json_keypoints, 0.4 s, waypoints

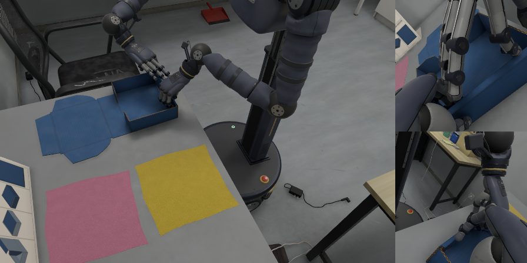R 414 -103 877, -21 10 -97, -53 82 20, 96, tips 14 -12 121, 20 64 123, 4 153 102, -18 145 98, -38 123 85. L 383 26 837, 0 0 -100, -100 -2 0, 3, tips 16 -39 123, 21 -57 125, 4 -57 122, -12 -56 120, -27 -56 108. Base. Camera 621 798 1633, -27 -58 -77, -93 36 6
{"right": {"points": [438.9, -115.6, 993.7, 444.7, -151.1, 865.3, 382.7, -55.9, 888.6], "thumb": [14.2, -11.6, 121.4], "index": [20.2, 64.2, 123.2], "middle": [4.5, 153.1, 101.7], "ring": [-17.8, 144.5, 97.6], "little": [-38.4, 123.0, 85.2]}, "left": {"points": [382.8, 26.1, 957.1, 371.5, 25.9, 837.0, 394.6, 26.3, 837.1], "thumb": [15.8, -39.0, 123.2], "index": [20.8, -57.3, 124.8], "middle": [4.3, -56.8, 122.4], "ring": [-11.9, -55.9, 120.4], "little": [-26.7, -55.7, 108.2]}, "base": [0.0, 0.0, 0.000]}

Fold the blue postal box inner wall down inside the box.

{"right": {"points": [439.8, -93.3, 991.6, 454.1, -143.3, 868.9, 375.0, -59.2, 880.2], "thumb": [14.6, -11.5, 121.7], "index": [20.5, 63.8, 123.9], "middle": [4.5, 153.2, 101.7], "ring": [-17.9, 144.5, 97.6], "little": [-38.4, 123.1, 85.4]}, "left": {"points": [383.5, 27.0, 956.1, 373.6, 26.8, 836.1, 393.6, 27.2, 836.1], "thumb": [17.8, -67.2, 109.2], "index": [19.7, -36.0, 114.6], "middle": [4.9, -49.8, 119.1], "ring": [-11.4, -52.1, 119.1], "little": [-27.5, -55.2, 109.0]}}
